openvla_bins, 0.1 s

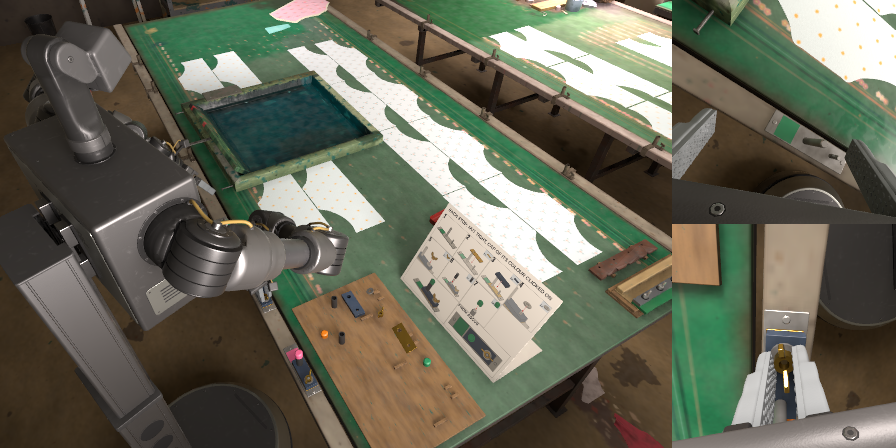R -215 215 1415, 1 71 70, -70 50 -50, 16. L -457 -129 1595, 48 44 76, 71 32 -63, 110. Base. Camera 1960, -1 -71 -70

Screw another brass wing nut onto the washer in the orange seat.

128 128 128 128 128 128 62 128 128 128 128 128 128 255 128 128 128
